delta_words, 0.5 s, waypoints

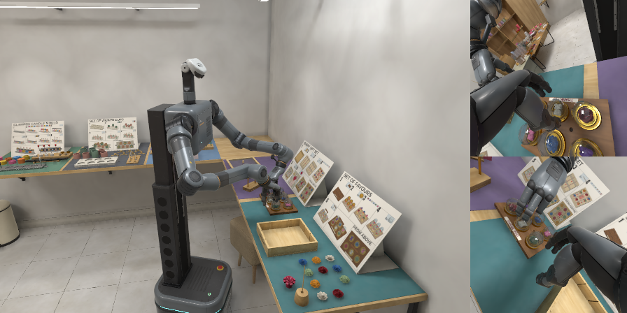R 173 760 1363, -2 100 -1, 81 2 59, 59, tips 16 9 124, 27 84 125, 6 84 125, -13 40 67. L 200 776 1531, -1 100 0, 68 1 73, 58, tips 17 -9 123, 27 -84 124, 6 -85 124, -13 -40 67. Base. Camera 871, 0 35 94, 100 1 0

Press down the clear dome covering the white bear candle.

R right 0 open 1t500500500i500500500m500501500r500500499 L right 3 down 2 near 16 tipaway 0 close 1t500500500i500500500m500500500r500500499 B500500500
